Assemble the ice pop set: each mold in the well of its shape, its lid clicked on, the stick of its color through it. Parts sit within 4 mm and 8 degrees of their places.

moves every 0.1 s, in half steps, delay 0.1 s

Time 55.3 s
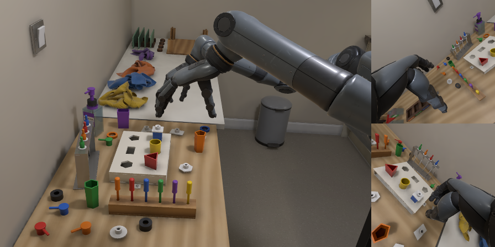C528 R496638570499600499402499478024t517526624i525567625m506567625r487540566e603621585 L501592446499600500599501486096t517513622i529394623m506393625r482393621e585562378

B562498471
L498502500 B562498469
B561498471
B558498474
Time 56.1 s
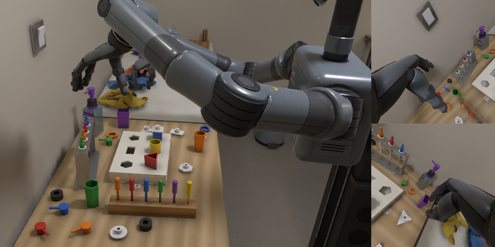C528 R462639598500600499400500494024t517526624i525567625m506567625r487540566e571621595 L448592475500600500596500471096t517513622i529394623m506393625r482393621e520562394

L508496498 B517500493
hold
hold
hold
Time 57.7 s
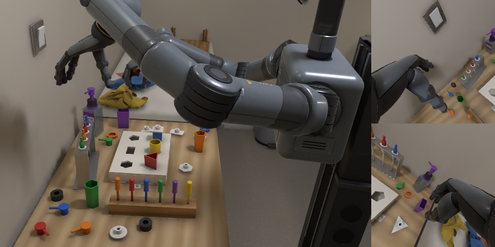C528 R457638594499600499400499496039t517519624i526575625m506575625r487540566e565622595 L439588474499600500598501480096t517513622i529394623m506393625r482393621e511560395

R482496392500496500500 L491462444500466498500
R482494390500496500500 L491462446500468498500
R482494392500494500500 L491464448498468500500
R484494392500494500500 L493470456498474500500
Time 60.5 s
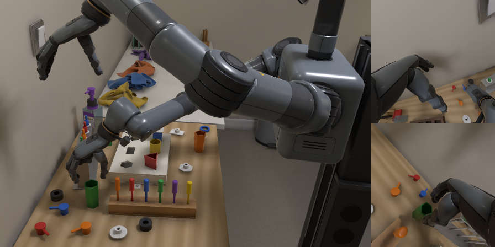C528 R437661471500600500403500476059t517509624i527584625m506584625r487540566e526619541 L436575455500600500598500520096t517513622i529394623m506393625r482393621e515553393

R502512500t500503500i500496500m500495500
R502526500i500495500m500495500
R502538498500502500500t500503500i500495500m500495500
R502544498t500503500i500495500m500495500
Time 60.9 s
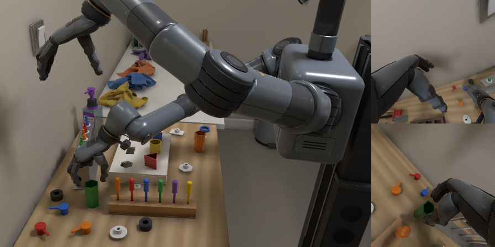C528 R438665471500600499403500477052t517511624i527580625m506579625r487540566e526620541 L436575455500600500598500520096t517513622i529394623m506393625r482393621e515553393

R502538500t500503500i500495500m500494500
R500528500t500504500i500495500m500494500
R500512500t500504500i499494500m500494500
Rt500504500i499494500m500494500
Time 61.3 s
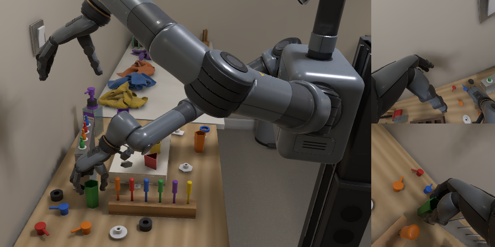C528 R438672470500600500403500477040t517515624i526573625m506571625r487540566e528623539 L436575455500600500598500520096t517513622i529394623m506393625r482393621e515553393

Rt500505500i499494500m500494500
Rt500501500i499494500m500499500
Rt500502499i500499499m500498499
Rt500509498i500497499m500496498r500500499
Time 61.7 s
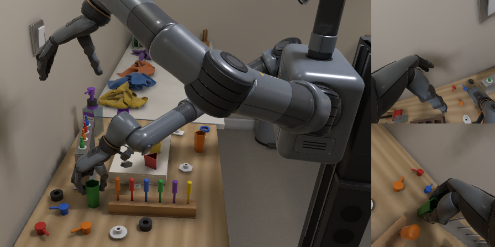C528 R438672470500600500403500477036t517516624i525568625m506568625r487540566e528623539 L436575455500600500598500520096t517513622i529394623m506393625r482393621e515553393

Rt501516497i500495498m500493497r500500497
R500500500t501519497i499492498m500492497
Rt501517497r500500497
Rt501517497m500492497r500500497
R500496500500498500500
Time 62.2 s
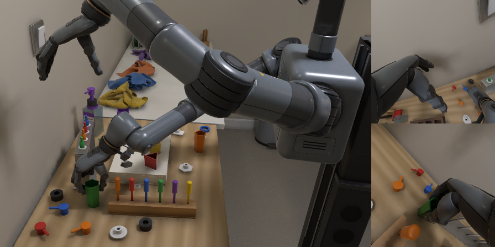C528 R438672470500600500403500477033t517518624i525568624m506568624r487540563e528623539 L436575455500600500598500520096t517513622i529394623m506393625r482393621e515553393

R500478500500494500500r500500497
R502454504500488500500
R510432520500476500500r500501497
R519422538500468500500e495478570
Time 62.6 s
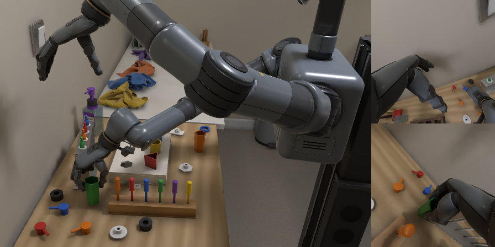C528 R438667471500600500404500473033t517518624i525568624m506568624r487540560e527622541 L436575455500600500598500520096t517513622i529394623m506393625r482393621e515553393

R527420552500462500500
R533428561500462500500r500501499
R539450573500460500500
R544474581500460498500
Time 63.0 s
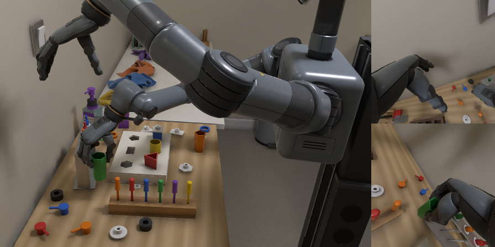C528 R444650483498600500416498446033t517518624i525568624m506568624r487542557e529617562 L436575455500600500598500520096t517513622i529394623m506393625r482393621e515553393

R544502585500462498500
R544524585500462498500
R544536581500462498500
R537538573500464498500
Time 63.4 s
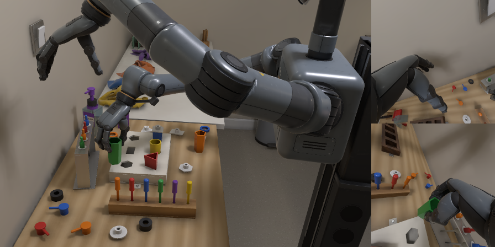C528 R452650498498600500432499426033t517518624i525568624m506568624r487542557e536618574 L436575455500600500598500520096t517513622i529394623m506393625r482393621e515553393

R527538552500472498500
R515532528500482500500
R506520512500492500500
hold
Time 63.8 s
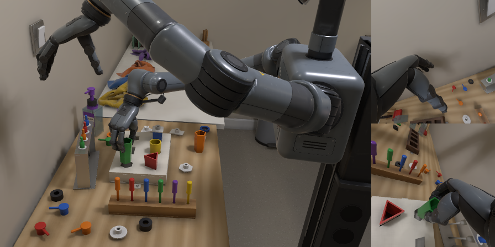C528 R458658510498600499449498414033t517518624i525568624m506568624r487542557e543619582 L436575455500600500598500520096t517513622i529394623m506393625r482393621e515553393

R500500500500500498500
hold
hold
R500500500
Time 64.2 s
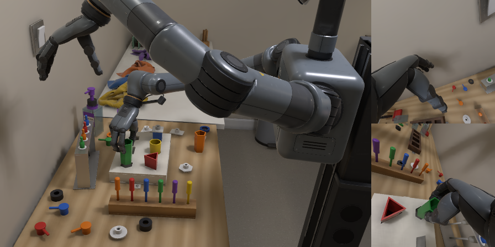C528 R458659510499600499450499413033t517518624i525568624m506568624r487542557e543619582 L436575455500600500598500520096t517513622i529394623m506393625r482393621e515553393

R500504498500498500500
R500508496
R500510498
R500512500
R502512500
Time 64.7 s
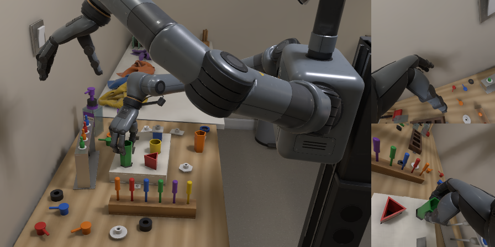C528 R458660510499600499451499413033t517518624i525568624m506568624r487542557e542619581 L436575455500600500598500520096t517513622i529394623m506393625r482393621e515553393

R502512500
R500512500
R500512500498500500500
R500510500
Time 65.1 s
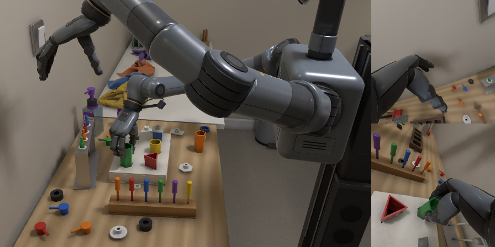C528 R458663510499600499451499413033t517518624i525568624m506568624r487542557e543620581 L436575455500600500598500520096t517513622i529394623m506393625r482393621e515553393

R500510500
R502510500
R502510500
R500510500
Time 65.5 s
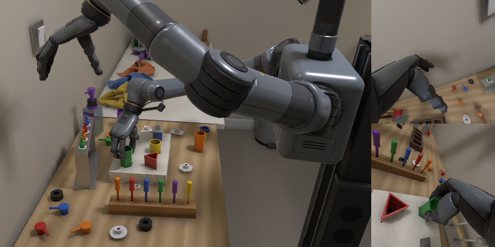C528 R458665510499600498451498413033t517518624i525568624m506568624r487542557e544621581 L436575455500600500598500520096t517513622i529394623m506393625r482393621e515553393

R500510500
R500512500
R500512500
R500510500
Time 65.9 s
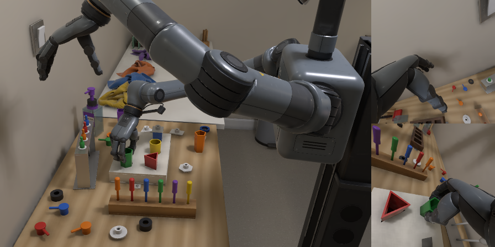C528 R458668510499600498451498413033t517518624i525568624m506568624r487542557e544622580 L436575455500600500598500520096t517513622i529394623m506393625r482393621e515553393

R500510500
R502512500
R502512500
R500508500
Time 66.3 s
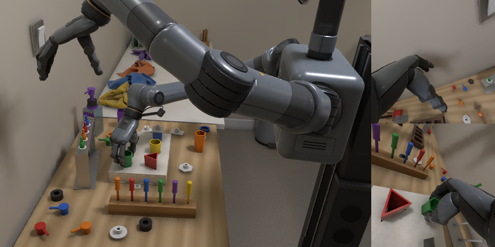C528 R458670510499600498451498413033t517518624i525568624m506568624r487542557e544623580 L436575455500600500598500520096t517513622i529394623m506393625r482393621e515553393

R500500500
hold
hold
hold
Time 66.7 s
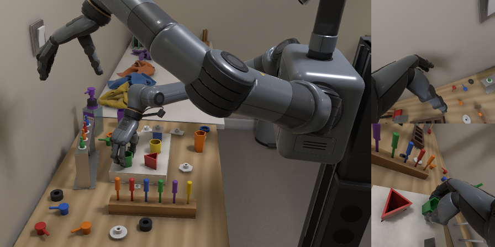C528 R458670510499600498451498413033t517518624i525568624m506568624r487542557e544623580 L437575455500600500598500520096t517513622i529394623m506393625r482393621e515553393

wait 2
Rt502515497m500493498r500501499
R500500502t501507499i500497499m500497499
Rt500499500i500501500m500501500r500499500
Rr500499501
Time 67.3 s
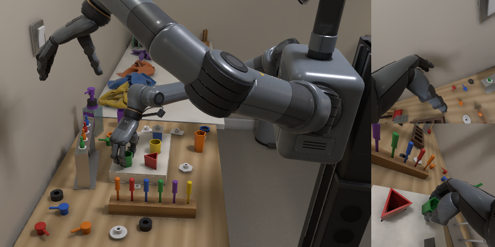C528 R458670510499600498451498413034t517518623i526569624m506568625r486543556e544623580 L436575455500600500598500520096t517513622i529394623m506393625r482393621e515553393

Rt500498500i500502500m500501500
Rt500498500i500502500m500502500
Rt500496500i500504500m500504500
Rt500492500i501511500m500512500r500499504
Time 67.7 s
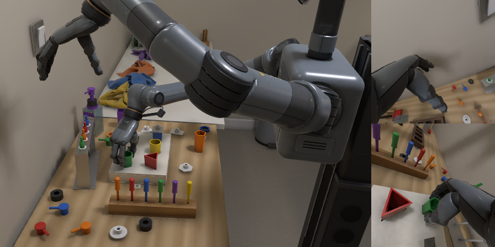C528 R458670510499600498451498413039t517515624i526571624m506570625r487542557e544623580 L436575455500600500598500520096t517513622i529394623m506393625r482393621e515553393

Rt500491500i501514500m500515500r500499505
Rt500495500m500511500r500499506
Rr500499505
Rr500500504
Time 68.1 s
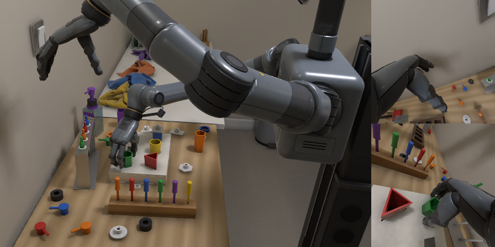C528 R458670510499600498451498413062t517507624i527585625m506585625r487540564e544623580 L436575455500600500598500520096t517513622i529394623m506393625r482393621e515553393

hold
R500484500
R500462500t500501500r500500501
R510444506500492500500
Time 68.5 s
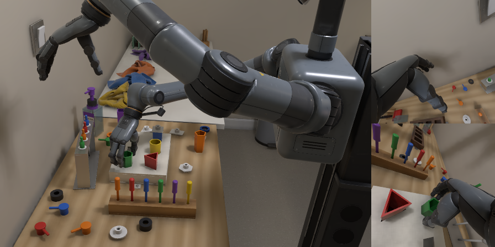C528 R458668510499600498451498413062t517507624i527586624m506585625r487541566e544622580 L436575455500600500598500520096t517513622i529394623m506393625r482393621e515553393

R524436516500480500500
R545450533500470500500
R567474549500464498500
R579490559500462498500
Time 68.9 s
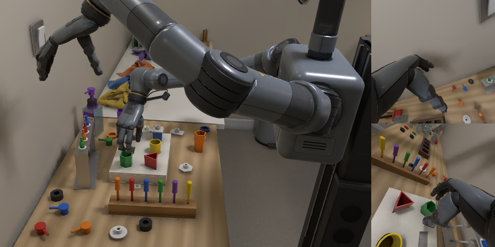C528 R465657515499600498466498406061t517508624i527586624m506585625r487540567e545618585 L436575455500600500598500520096t517513622i529394623m506393625r482393621e515553393

R583496558500460498500
R583500558500460498500
R583502558502460498500
R583502558502460498500
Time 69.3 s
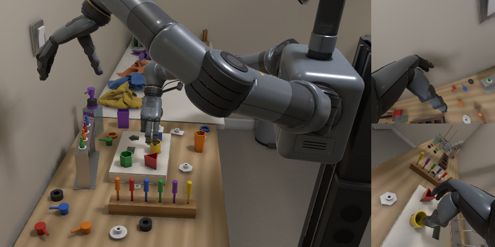C528 R483656528499600499494498400061t517508624i527586624m506585625r487540567e557615595 L436575455500600500598500520096t517513622i529394623m506393625r482393621e515553393

R581500559500460498500
R581500561500460498500
R583500560500460498500
R583502558500460498500
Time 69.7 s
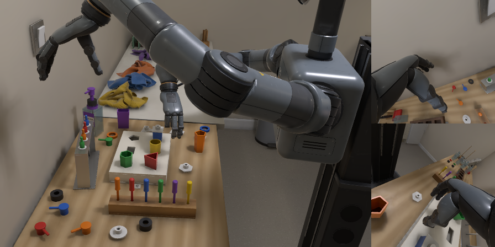C528 R502656542499600499527499404061t517508624i527586624m506585625r487540567e571609604 L436575455500600500598500520096t517513622i529394623m506393625r482393621e515553393

R583502558500460498500
R581504557502460498500
R575510555502462498500
R555518541500470498500
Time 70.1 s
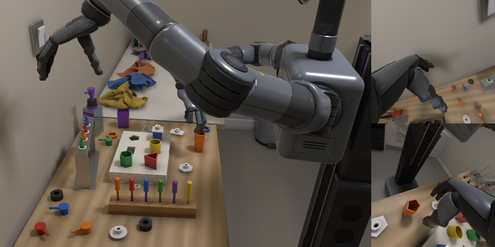C528 R519657554499600500553500415061t517508624i527586624m506585625r487540567e583601609 L437575455500600500598500520096t517513622i529394623m506393625r482393621e515553393

R532526523500478498500
R512522510500488498500
R502512502
hold
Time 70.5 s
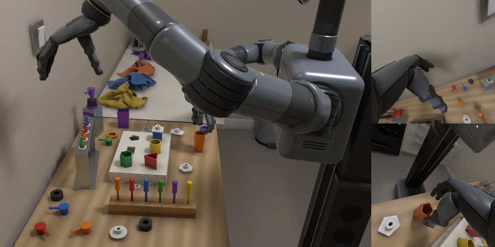C528 R523661557500600499562499421061t517508624i527586624m506585625r487540567e585601609 L436575455500600500598500520096t517513622i529394623m506393625r482393621e515553393

hold
R502512500502500500500t500501500i500498500m500499500
R502526498t500505500i499494500m500495500
R502540498
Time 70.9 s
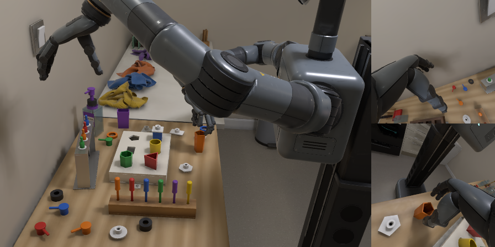C528 R523663557500600500562500421060t517508624i527585624m506585625r487540567e585602609 L437575455500600500598500520096t517513622i529394623m506393625r482393621e515553393

R500544500t500505500i499495500m500495500e498514496
R500538500t500504500i500495500m500495500
R500526500t500504500i500495500m500495500
R502514498t500504500i500495500m500495500
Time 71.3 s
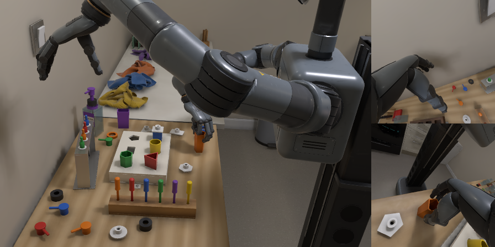C528 R523671557500600500562500421047t517514624i526577625m506578625r487540567e584605608 L436575455500600500598500520096t517513622i529394623m506393625r482393621e515553393

Rt500504500i500495500m500495500
R500500500t500504500i500495500m500495500
Rt500504500i500496500m500495500
R500500500t500504500i500496500m500495500
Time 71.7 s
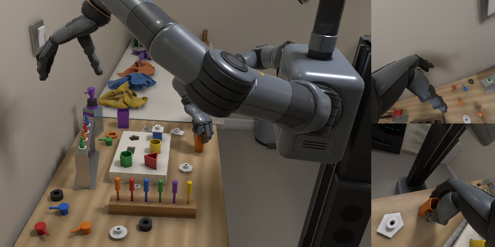C528 R523672557500600500562500421036t517519624i526571625m506572625r487540567e584606608 L436575455500600500598500520096t517513622i529394623m506393625r482393621e515553393

Rt500504500i500496500m500495500
Rt500499500i500495500m500499500
Rt500503499i500499500m500498499
Rt500510498i500498499m500496498r500500498
Rt501514498i500497499m500495498r500500497
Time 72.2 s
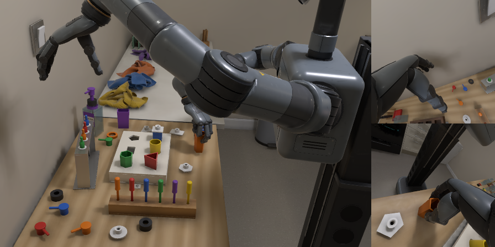C528 R523672557500600500562500421032t517519624i525568625m506569625r487540567e584606608 L436575455500600500598500520096t517513622i529394623m506393625r482393621e515553393

R500496500t501512498i500496499
R498478500502504500500i500495499m500494498r500500497
R494458500502510500500t501511498i500494499m500493498r500500497
R470440499500520500500r500500497
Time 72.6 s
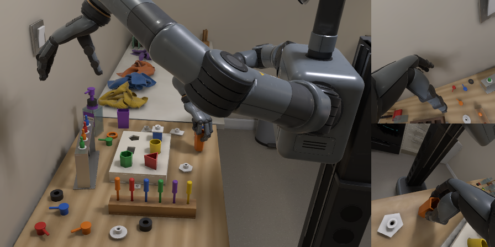C528 R523668557500600501559501419030t517522623i525568625m506569625r487541562e584604608 L436575455500600500598500520096t517513622i529394623m506393625r482393621e515553393

R444430499498530500500t501512498r500500497
R426428499498534500500
R420430497500536500500t501513498r500501497
R416430498500536500500t501514497i500494498m500493498
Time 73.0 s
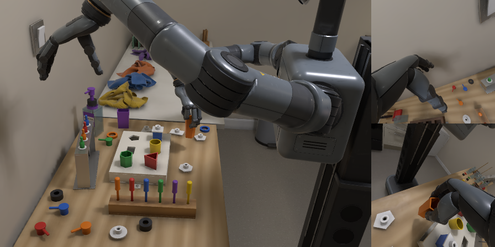C528 R511655557500600500541500409030t517522623i525568625m506569625r487541560e580602608 L437575455500600500598500520096t517513622i529394623m506393625r482393621e515553393

R416432498500536502500i499493498m500492498r500501498
R410448498500536502500t501515496r500501499
R404464498500536502500m500492497r500501499
R398484498500534500500t501515497e434504475
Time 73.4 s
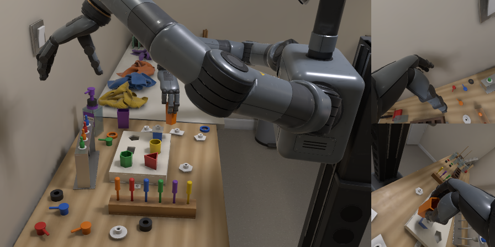C528 R492642556500600500515500401030t517522623i525568624m506568625r487542557e570602606 L437575455500600500598500520096t517513622i529394623m506393625r482393621e515553393

R394500498500536500500
R400526498500536502500
R412552498500536504500
R430566499500532504500
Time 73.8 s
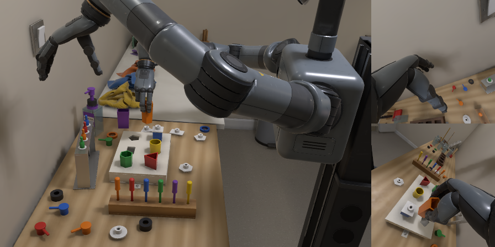C528 R470644555501600499488499401030t517522623i525568624m506568625r486543557e556604599 L436575455500600500598500520096t517513622i529394623m506393625r482393621e515553393

R448570501502528502500
R468560501502522502500
R484544500500516502500
R496524500500508502500
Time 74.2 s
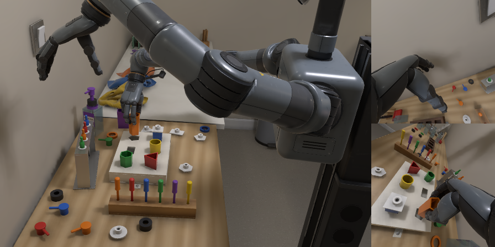C528 R459657555500600499470499405030t517522623i525568624m506568625r486543557e551610594 L436575455500600500598500520096t517513622i529394623m506393625r482393621e515553393

hold
hold
hold
R502504502
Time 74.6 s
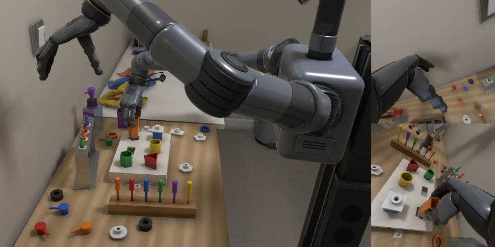C528 R459659555500600499468499405030t517522623i525568624m506568625r486543557e551611594 L436575455500600500598500520096t517513622i529394623m506393625r482393621e515553393

R502510502
R502516502
R502522500
R502530500
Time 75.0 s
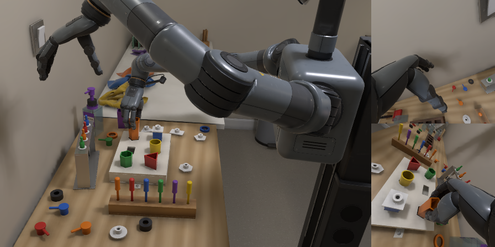C528 R460661556500600499468499405030t517522623i525568624m506568625r486543557e552612594 L436575455500600500598500520096t517513622i529394623m506393625r482393621e515553393

R500534500
R500534500
R500528500
R502520500
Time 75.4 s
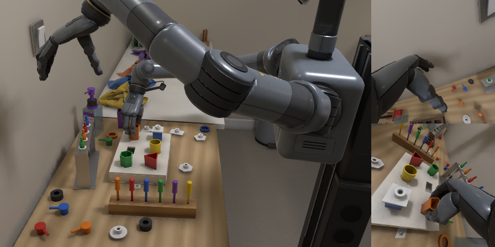C528 R460668555500600499468499405030t517522623i525568624m506568625r486543557e552615593 L436575455500600500598500520096t517513622i529394623m506393625r482393621e515553393

R500512500
R500506500
hold
hold
Rt501512498i500495499m500494498
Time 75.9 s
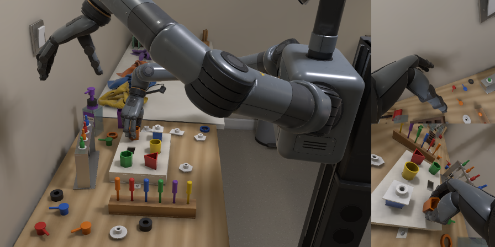C528 R460670556500600499468499405030t517521623i525568624m506568624r486543557e552616592 L437575455500600500598500520096t517513622i529394623m506393625r482393621e515553393

Rt500504500i500498500m500498500
Rt500499500i500501500m500501500
Rt500499500i500501500m500501500
Rt500499500i500502500m500502500
Rt500498500i500503500m500502500
Rt500495500i501507500m500507500r500499502
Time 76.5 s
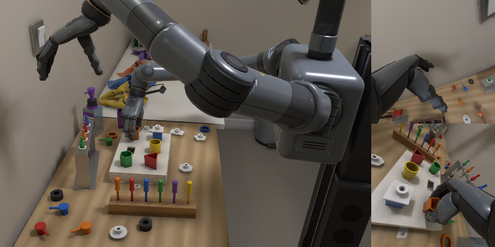C528 R460671556500600500468499405034t517519624i526570625m506570625r486543557e552616592 L436575455500600500598500520096t517513622i529394623m506393625r482393621e515553393

Rt500490500i501512500m500512500r500499505
Rt500486500i501515500m500516500r500499505
Ri501513500m500513500r500499506
Rr500499505
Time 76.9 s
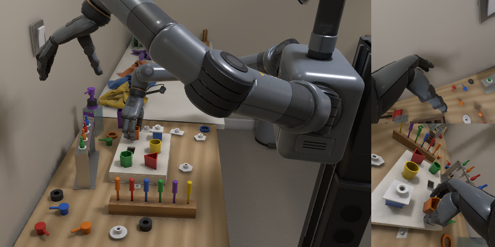C528 R460671556500600499468499405055t517510624i527582625m506582625r487541561e552616592 L436575455500600500598500520096t517513622i529394623m506393625r482393621e515553393

Rr500499504
R500496500
R498480504500510500500
R494462512500524500500e518480522
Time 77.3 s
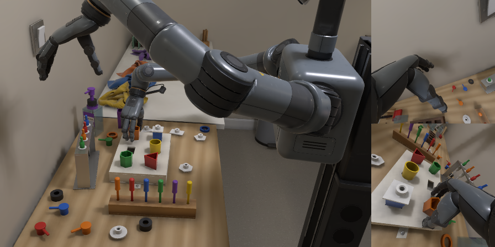C528 R460670556500600499467499406069t517504624i527589625m506590625r487540566e552615593 L436575455500600500598500520096t517513622i529394623m506393625r482393621e515553393

R492452518500532500500
R492450522500534500500
R487460534500534502500
R481474546500536500500
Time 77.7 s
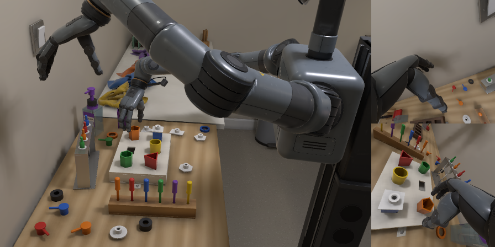C528 R458660560499600500446499416069t517504624i527589625m506590625r487540566e557611597 L437575455500600500598500520096t517513622i529394623m506393625r482393621e515553393

R477486554500536500500
R475492556500536500500
R477496556500536500500
R477496556500536502500
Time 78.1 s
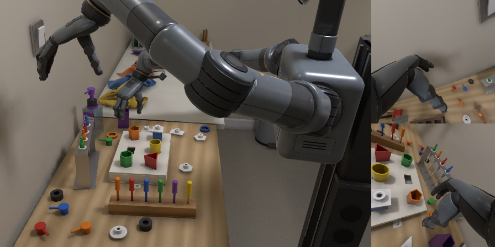C528 R453657570500600500427499431069t517504624i527589625m506590625r487540566e558609599 L436575455500600500598500520096t517513622i529394623m506393625r482393621e515553393

R477498554502536502500
R477498556502536500500
R477500556500534500500
R477502556500534502500
